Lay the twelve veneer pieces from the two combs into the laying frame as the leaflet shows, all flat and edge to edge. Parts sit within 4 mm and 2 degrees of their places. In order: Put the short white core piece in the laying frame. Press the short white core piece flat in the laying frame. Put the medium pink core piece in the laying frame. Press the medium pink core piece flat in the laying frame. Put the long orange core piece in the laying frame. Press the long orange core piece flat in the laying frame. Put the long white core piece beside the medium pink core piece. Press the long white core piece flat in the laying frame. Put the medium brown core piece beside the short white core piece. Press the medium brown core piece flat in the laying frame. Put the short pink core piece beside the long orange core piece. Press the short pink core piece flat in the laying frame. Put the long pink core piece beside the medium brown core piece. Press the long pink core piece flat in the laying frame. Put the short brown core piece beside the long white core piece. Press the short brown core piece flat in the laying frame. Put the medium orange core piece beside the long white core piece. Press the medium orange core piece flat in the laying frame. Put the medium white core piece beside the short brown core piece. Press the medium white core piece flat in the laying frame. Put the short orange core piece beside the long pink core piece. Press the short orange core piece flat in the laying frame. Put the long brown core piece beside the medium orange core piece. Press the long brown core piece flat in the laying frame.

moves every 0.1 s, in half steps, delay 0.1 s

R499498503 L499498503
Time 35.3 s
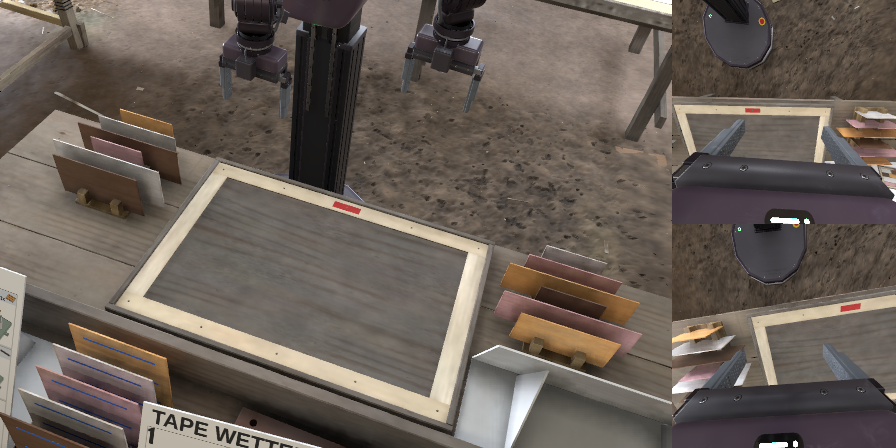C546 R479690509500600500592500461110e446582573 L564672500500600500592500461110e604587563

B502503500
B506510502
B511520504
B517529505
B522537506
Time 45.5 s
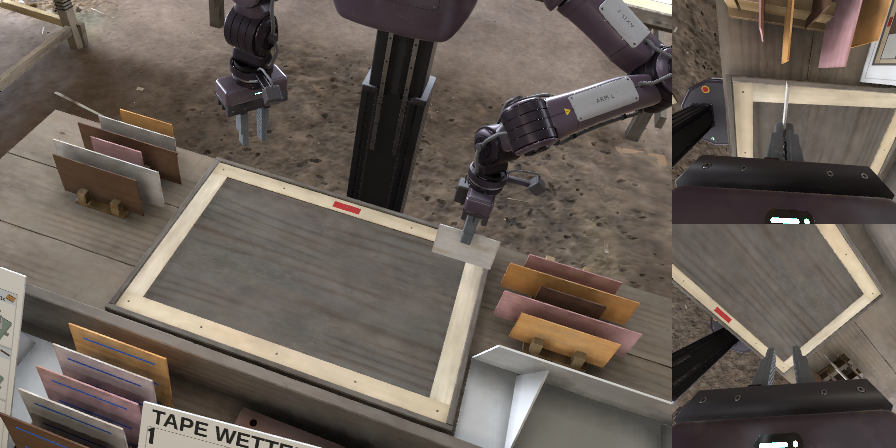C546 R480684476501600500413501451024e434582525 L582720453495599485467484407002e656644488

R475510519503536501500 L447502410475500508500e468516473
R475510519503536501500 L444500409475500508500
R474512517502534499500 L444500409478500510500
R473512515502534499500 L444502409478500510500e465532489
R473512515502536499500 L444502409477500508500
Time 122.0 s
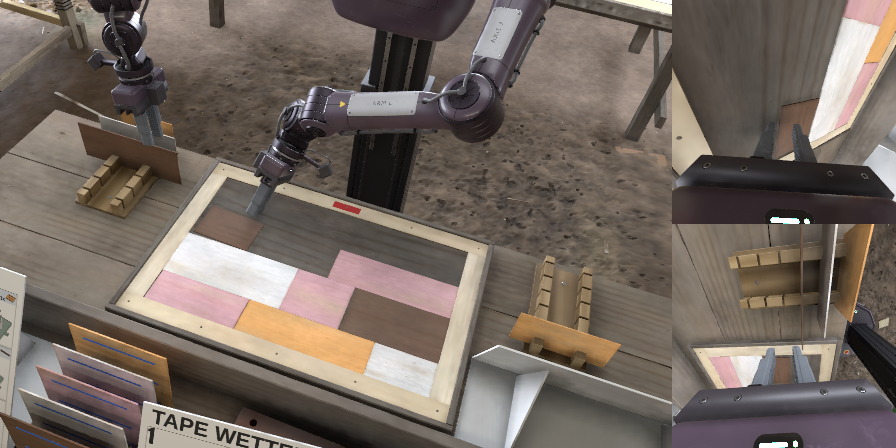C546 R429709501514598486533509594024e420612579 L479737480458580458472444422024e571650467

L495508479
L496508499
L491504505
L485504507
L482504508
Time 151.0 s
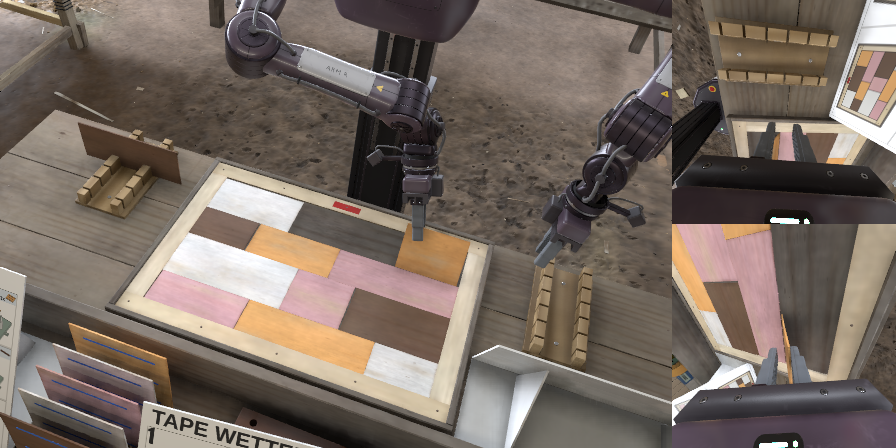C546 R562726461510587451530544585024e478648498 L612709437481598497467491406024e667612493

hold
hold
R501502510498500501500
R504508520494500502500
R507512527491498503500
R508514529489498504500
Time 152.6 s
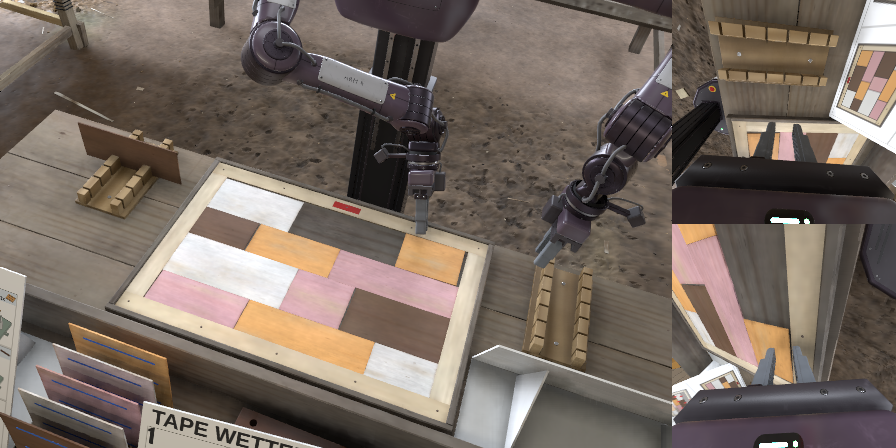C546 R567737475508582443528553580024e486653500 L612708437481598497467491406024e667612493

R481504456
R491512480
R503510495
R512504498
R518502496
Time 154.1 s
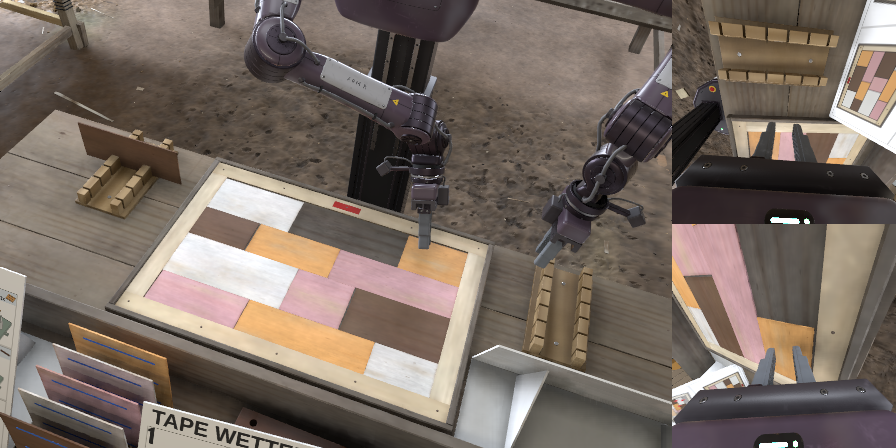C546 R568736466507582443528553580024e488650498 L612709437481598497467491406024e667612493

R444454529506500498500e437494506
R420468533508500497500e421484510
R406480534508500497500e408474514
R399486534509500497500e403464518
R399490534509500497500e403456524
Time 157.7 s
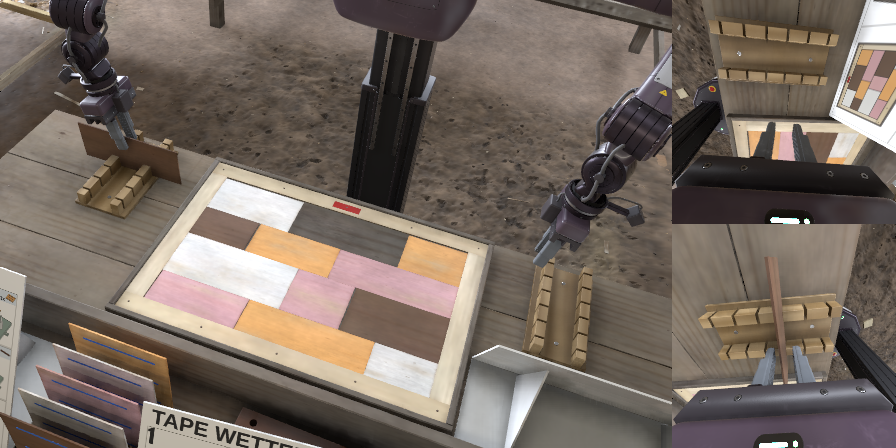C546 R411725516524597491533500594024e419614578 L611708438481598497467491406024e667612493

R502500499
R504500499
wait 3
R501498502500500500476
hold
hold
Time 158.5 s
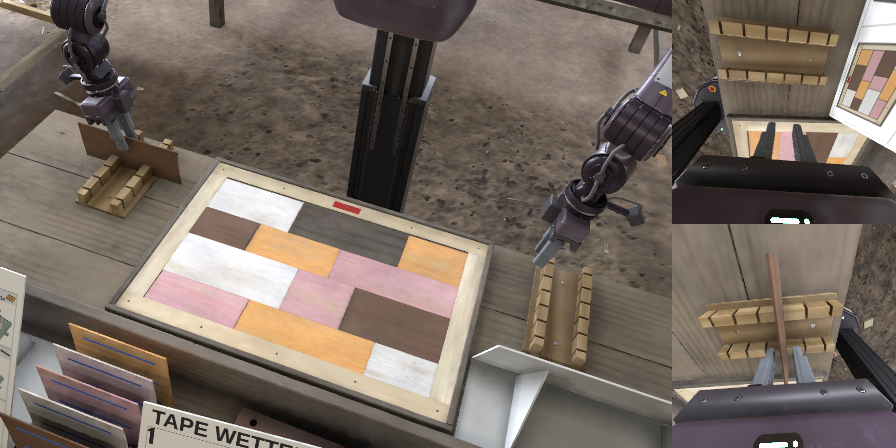C546 R412725516524597491533500594024e419614577 L611708437481598497467491406024e667612493

hold
hold
hold
R503486501
R504462501
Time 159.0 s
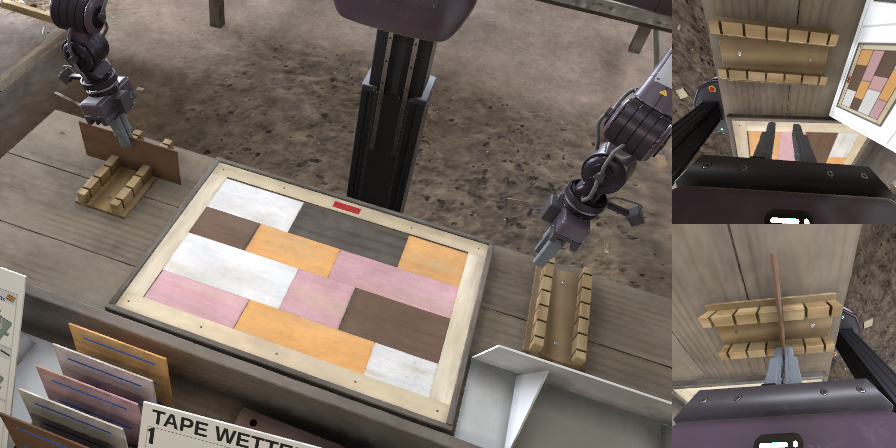C546 R412725516524597491533500594002e419614578 L611708437481598497467491406024e667612493

R525450492
R557454481
R583468472
R597484468
R602494464
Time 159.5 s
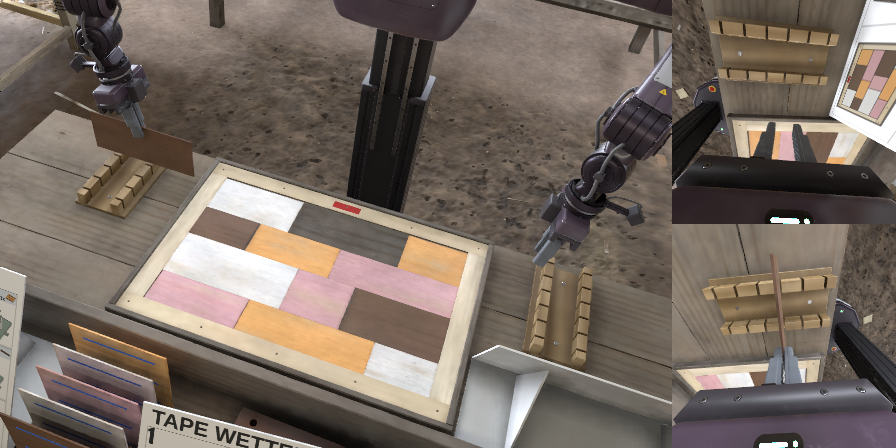C546 R425715511524597491533501594002e420613581 L611708438481598497467491406024e667612493

R602496466
R602496466e490496457
R602498466496500499500e489494449 Le498494494
R602498466492500503500e491500448
R601500466487500504500e494504449
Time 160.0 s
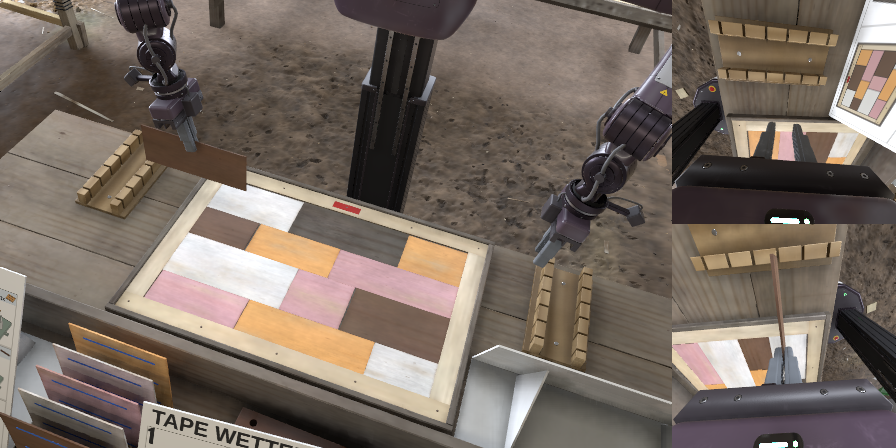C546 R454715501523597490533502594002e418613569 L611708437481598497467491406024e667612493

R601502466483500506500
R601502466483500506500
R601502466482500504500
R600502464482500504500
R600502464483500506500e519520394
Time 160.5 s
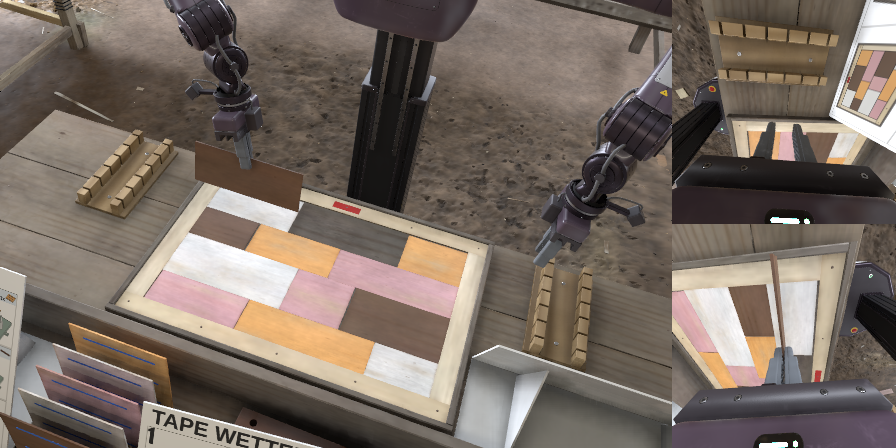C546 R482715491518595475533518593002e419616550 L611708437481598497467491406024e667612493

R601502466481500506500e534524387
R601502468481498506500e543530389
R601500466483498506500e557536388
R597500468485500505500e568540395
R591500470485500505500e575540408
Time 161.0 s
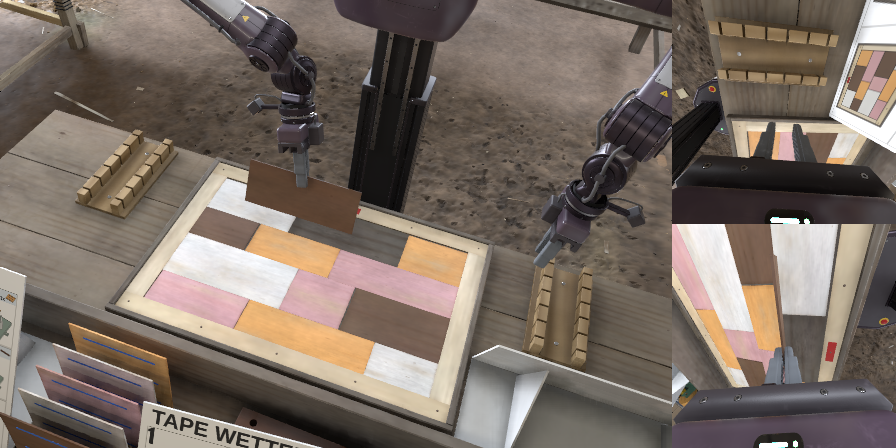C546 R510716481513591460530535589002e432625519 L612709437481598497467491406024e667612493

R580504473489500504500e572536425
R566508478492500503500e564532445
R546516485494500500500e548524467
R522528490496500499500
R506534494
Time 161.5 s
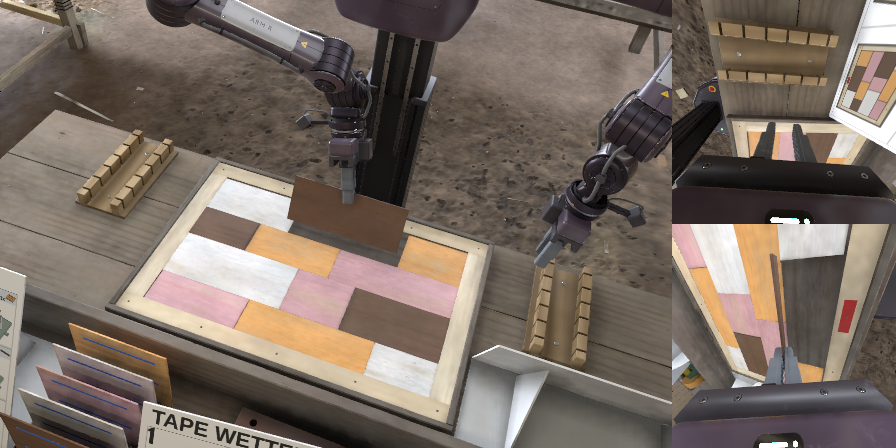C546 R528719474511587452530543585002e447632506 L612709437481598497467491406024e667612493

R499532496
R497522499
hold
R499500503
hold
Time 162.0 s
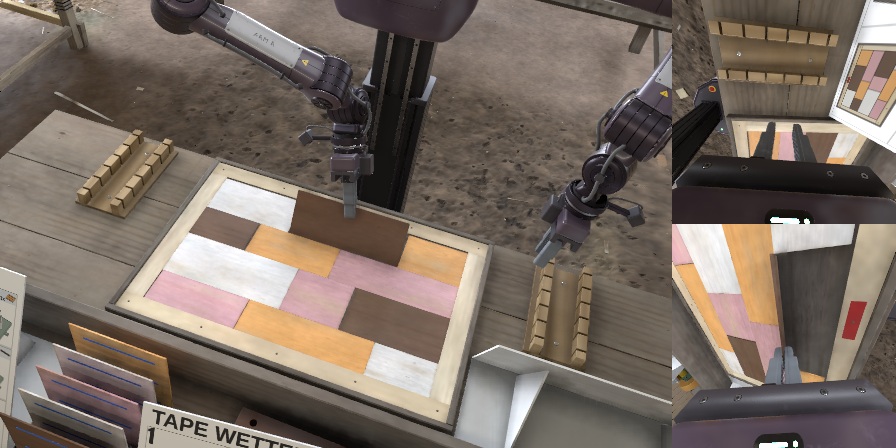C546 R529726473511587452530543585002e448634506 L611708437481598497467491406024e667612493

hold
hold
hold
R497500505
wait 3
R499498503500500500522
hold
hold
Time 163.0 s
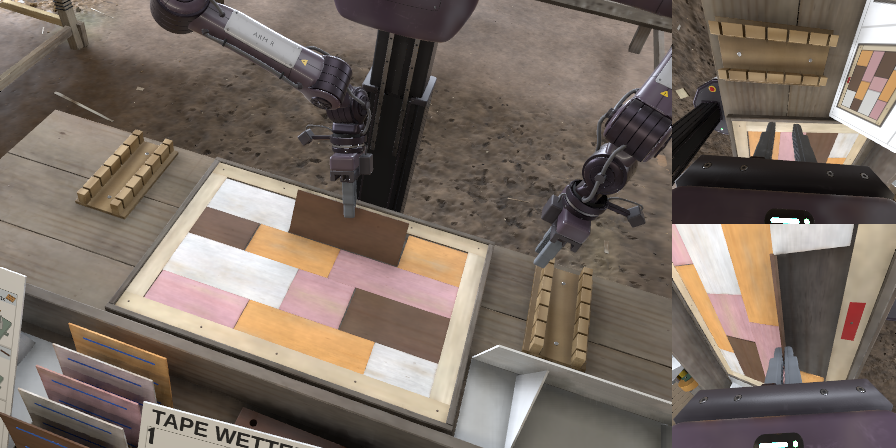C546 R529726473511587452530543585002e448634506 L612708437481598497467491406024e667612493

hold
hold
hold
hold
hold
R501502508498500501500
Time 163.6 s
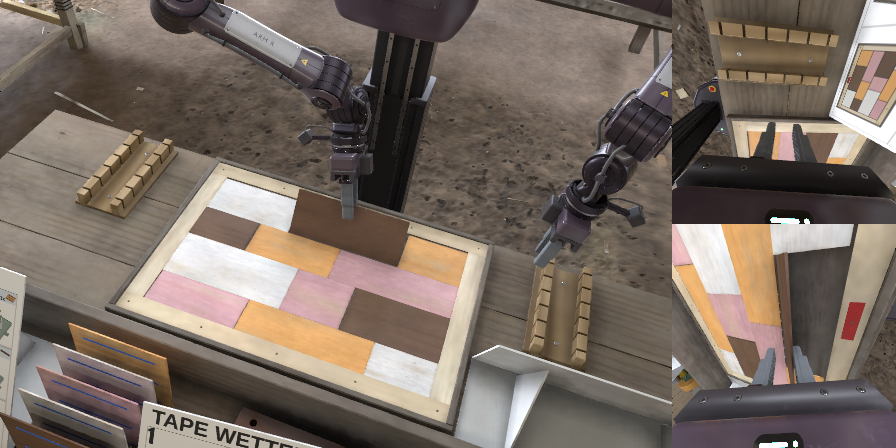C546 R529726473511587452530543585024e448634506 L611708437481598497467491406024e667612493

R503506516494500502500
R506512523491500503500
R510514528489500504500
R510518530491500503500e525506485
R507522527492500503500
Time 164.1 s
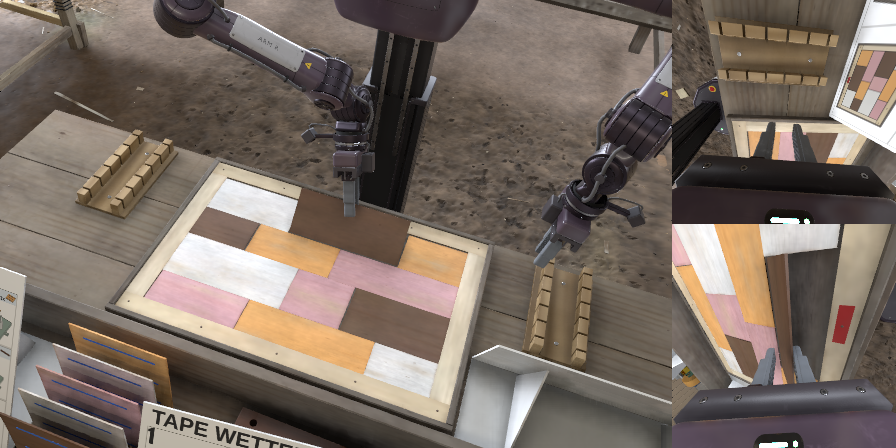C546 R531729478509584446529550582024e452637504 L611708437481598497467491406024e667612493

R506524523494500502500
R506524523
R504524520
R503522516
R506514519
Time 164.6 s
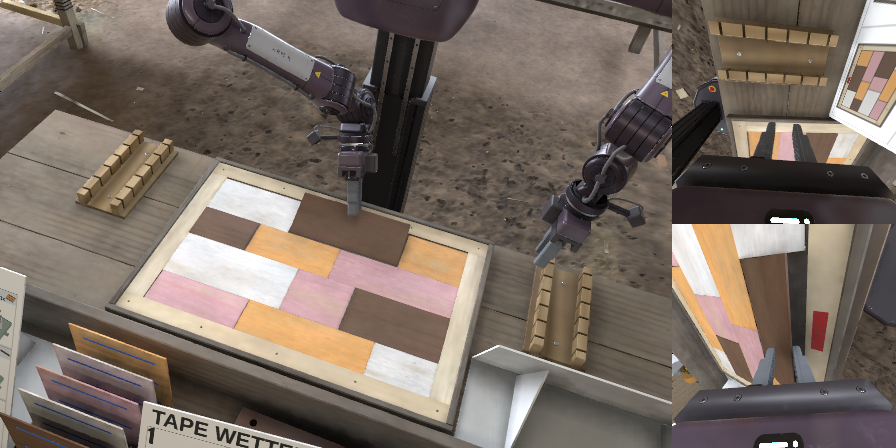C546 R532736484508582444528553580024e458638501 L612708437481598497467491406024e667612493

R510504530
R503500514
R486498471
R480502454e496478493
R489510472
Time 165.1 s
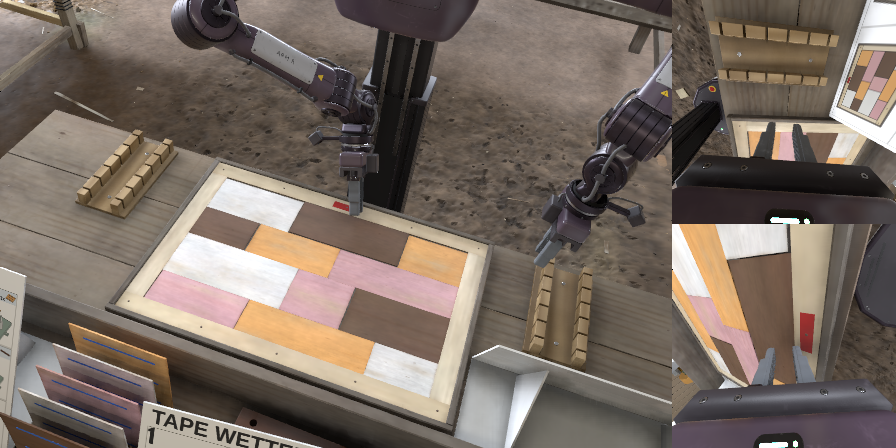C546 R533737484508582444528553580024e458638501 L612708438481598497467491406024e667612493

R492512494
R489506506
R484502510
R480502509
R480504504
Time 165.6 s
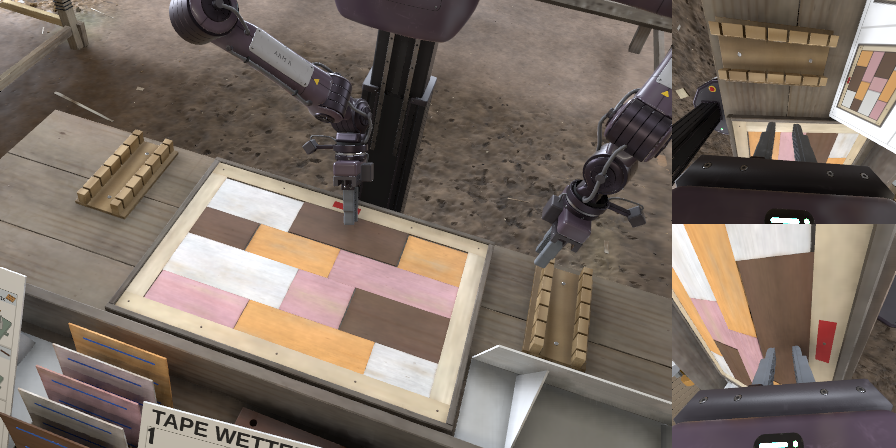C546 R530738481508582443528553580024e458635499 L612708437481598497467491406024e667612493

R487504494
R492504490
hold
R497502497
hold
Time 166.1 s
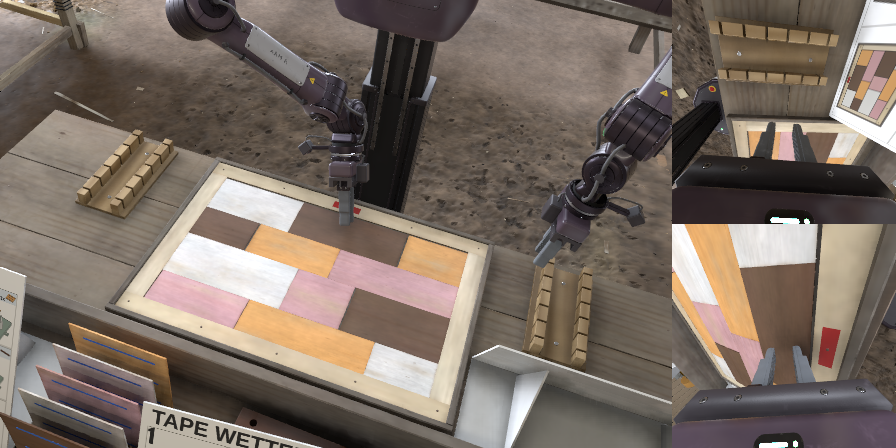C546 R528738480508582444528552581024e457634500 L611708437481598497467491406024e667612493

hold
R499502503
R502502506
R503500508
R503494508
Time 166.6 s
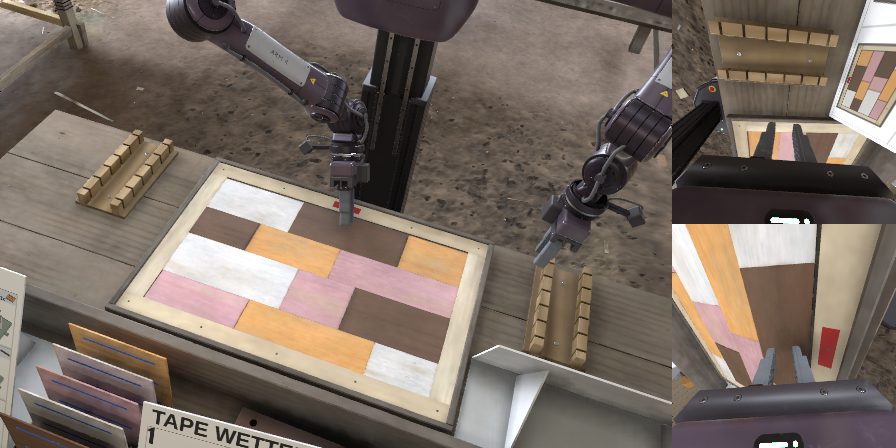C546 R528738480508582444528552580024e457635500 L611709437481598497467491406024e667612493

R503476509
R499456509
R480442511502500499500e455480523
R460438513506500498500e439464531
R436444511511500496500e427448546
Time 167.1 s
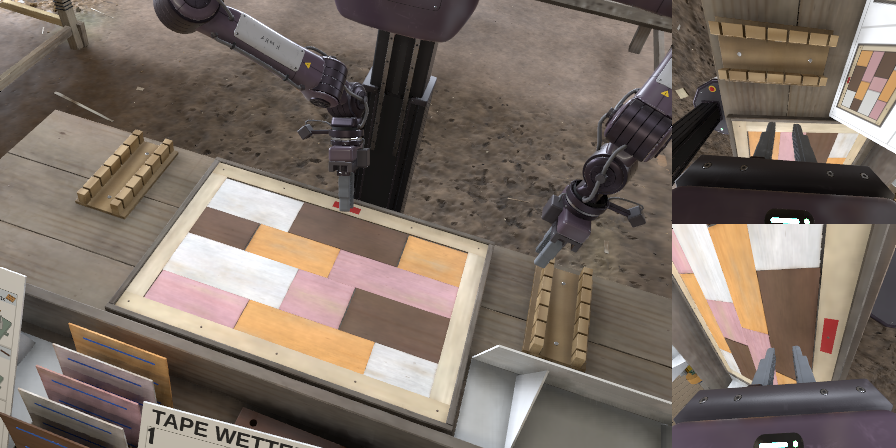C546 R525726482508583446528550582024e447630505 L612708437481598497467491406024e667612493

R420452506513502496500e415446567
R413456506515502495500e415450585
R413458506515500495500e422458600
R415456505513500496500e432466607
R413456506513500496500e451458601
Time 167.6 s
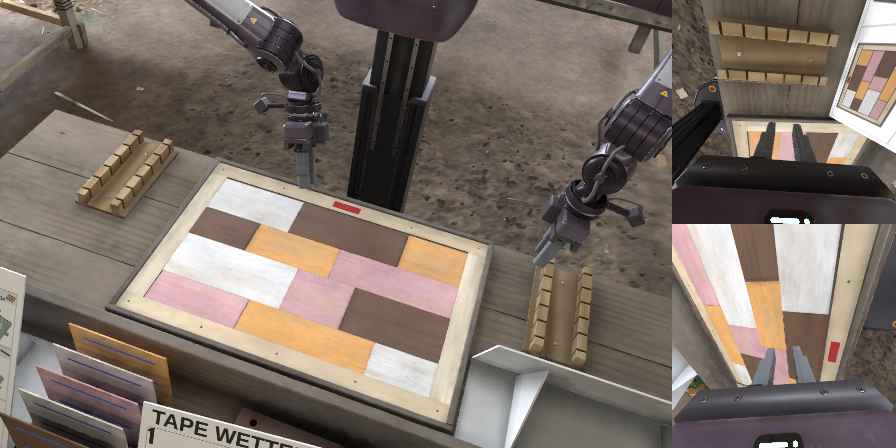C546 R504715483512589456531538587024e429619523 L611708437481598497467491406024e667612493

R413456506516500497500
R415456505516500497500
R419458504515500495500
R425462504513500496500
R442472505510500499500
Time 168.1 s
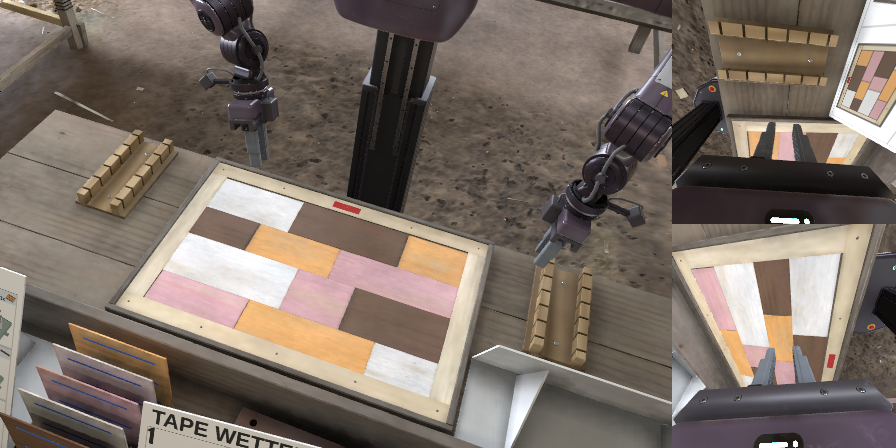C546 R479702484516594470532524592024e418609553 L611708437481598497467491406024e667612493

R461482504506502500500
R482490502
R494496500
R498498501500500500500
hold
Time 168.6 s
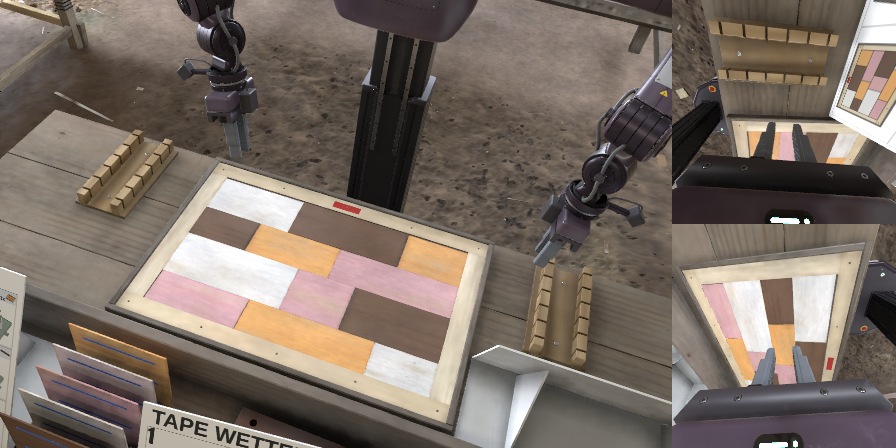C546 R474699484516595473532521592024e418608557 L611708437481598497467491406024e667612493

hold
hold
hold
hold
hold
